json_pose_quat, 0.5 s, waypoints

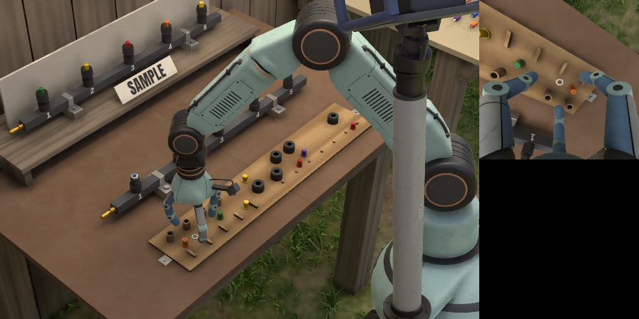R 383 269 854, -5 -2 -100, 3 100 -3, 76, tips 0 -46 147, 39 23 147, -40 23 147. Base. Camera -495 1148 2109, 49 -57 -65, -75 -66 2
{"arm": {"position": [0.383, 0.269, 0.854], "rotation": [0.026, -0.015, -0.999, 0.012], "gripper": 0.076, "thumb": [0.000, -0.046, 0.147], "index": [0.039, 0.023, 0.147], "middle": [-0.040, 0.023, 0.147]}, "base": [0.000, 0.000, 0.000]}

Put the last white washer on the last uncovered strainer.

{"arm": {"position": [0.385, 0.271, 0.854], "rotation": [0.000, -0.015, -1.000, -0.004], "gripper": 0.074, "thumb": [0.000, -0.043, 0.145], "index": [0.037, 0.021, 0.144], "middle": [-0.037, 0.021, 0.145]}}
